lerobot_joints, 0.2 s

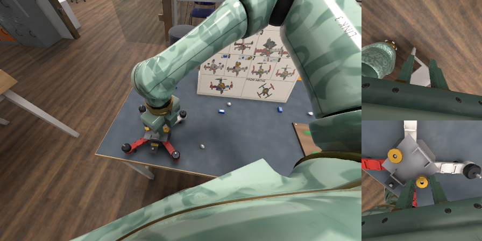R joints 118 18 -112 121 121 -80 88, 367 -44 66, -1 0 -100, 54 -84 0, 32. L joints 75 82 -56 94 130 -124 -33, 437 519 121, 0 0 -100, 100 3 0, 31. Torso joints 277. Base. Head -20 57. Camera 157 -24 438, 51 -19 -84, -34 -94 0
{"right_j1.pos": 118.4, "right_j2.pos": 18.0, "right_j3.pos": -112.1, "right_j4.pos": 120.6, "right_j5.pos": 120.8, "right_j6.pos": -80.0, "right_j7.pos": 87.9, "right_grip.pos": 29, "left_j1.pos": 75.3, "left_j2.pos": 81.7, "left_j3.pos": -55.7, "left_j4.pos": 94.4, "left_j5.pos": 130.4, "left_j6.pos": -124.0, "left_j7.pos": -33.5, "left_grip.pos": 28, "t1.pos": 276.8, "forward.pos": 0.0, "left.pos": 0.0, "turn_left.pos": 0.0, "pan.pos": -20.0, "tilt.pos": 57.2}

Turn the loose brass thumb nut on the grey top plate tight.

{"right_j1.pos": 113.3, "right_j2.pos": 19.5, "right_j3.pos": -107.1, "right_j4.pos": 120.5, "right_j5.pos": 120.6, "right_j6.pos": -87.2, "right_j7.pos": 60.8, "right_grip.pos": 29, "left_j1.pos": 75.3, "left_j2.pos": 81.6, "left_j3.pos": -55.7, "left_j4.pos": 94.4, "left_j5.pos": 130.4, "left_j6.pos": -124.1, "left_j7.pos": -33.5, "left_grip.pos": 28, "t1.pos": 276.8, "forward.pos": 0.1, "left.pos": 0.1, "turn_left.pos": 0.0, "pan.pos": -20.0, "tilt.pos": 57.2}
